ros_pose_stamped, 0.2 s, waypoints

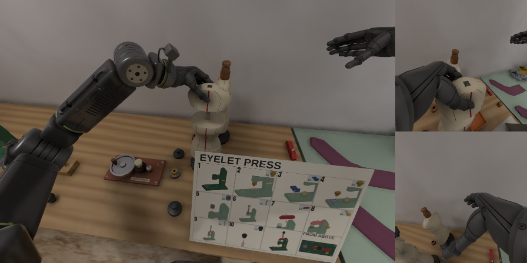R 563 -299 442, 11 80 -59, 99 -14 0, 81, tips 13 -22 96, 18 101 97, 4 102 98, -11 102 95, -24 98 78. L 522 4 351, -13 -76 -63, -99 17 0, 49, tips 12 -4 105, 17 -63 105, 4 -68 105, -10 -70 102, -23 -66 91. Base. Camera 134 5 599, 69 5 -73, 8 -100 0
right_pose: {position: {x: 0.5629, y: -0.2992, z: 0.4425}, orientation: {x: -0.672, y: -0.585, z: -0.344, w: 0.298}}
right_gripper: {position: 0.0806}
right_thumb: {thumb_x: 0.0130, thumb_y: -0.0222, thumb_z: 0.0963}
right_index: {index_x: 0.0179, index_y: 0.1012, index_z: 0.0971}
right_middle: {middle_x: 0.0037, middle_y: 0.1016, middle_z: 0.0983}
right_ring: {ring_x: -0.0108, ring_y: 0.1018, ring_z: 0.0953}
right_little: {little_x: -0.0237, little_y: 0.0976, little_z: 0.0782}
left_pose: {position: {x: 0.5220, y: 0.0041, z: 0.3509}, orientation: {x: 0.583, y: -0.691, z: 0.275, w: 0.328}}
left_gripper: {position: 0.0485}
left_thumb: {thumb_x: 0.0124, thumb_y: -0.0043, thumb_z: 0.1046}
left_index: {index_x: 0.0173, index_y: -0.0630, index_z: 0.1050}
left_middle: {middle_x: 0.0036, middle_y: -0.0678, middle_z: 0.1051}
left_ring: {ring_x: -0.0105, ring_y: -0.0701, ring_z: 0.1017}
left_little: {little_x: -0.0234, little_y: -0.0664, little_z: 0.0914}
base: {forward: 0.0000, left: 0.0000, turn_left: 0.000}

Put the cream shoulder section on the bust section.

right_pose: {position: {x: 0.5632, y: -0.2996, z: 0.4422}, orientation: {x: -0.673, y: -0.583, z: -0.345, w: 0.296}}
right_thumb: {thumb_x: 0.0129, thumb_y: -0.0223, thumb_z: 0.0962}
right_index: {index_x: 0.0180, index_y: 0.1019, index_z: 0.0966}
right_middle: {middle_x: 0.0038, middle_y: 0.1017, middle_z: 0.0983}
right_ring: {ring_x: -0.0107, ring_y: 0.1017, ring_z: 0.0947}
right_little: {little_x: -0.0240, little_y: 0.0989, little_z: 0.0777}
left_pose: {position: {x: 0.5217, y: 0.0043, z: 0.3035}, orientation: {x: 0.582, y: -0.692, z: 0.274, w: 0.327}}
left_gripper: {position: 0.0335}
left_thumb: {thumb_x: 0.0153, thumb_y: -0.0432, thumb_z: 0.0956}
left_index: {index_x: 0.0169, index_y: -0.0448, index_z: 0.1000}
left_middle: {middle_x: 0.0037, middle_y: -0.0580, middle_z: 0.1026}
left_ring: {ring_x: -0.0105, ring_y: -0.0653, ring_z: 0.1013}
left_little: {little_x: -0.0234, little_y: -0.0634, little_z: 0.0914}
base: {forward: 0.0002, left: -0.0006, turn_left: 0.001}
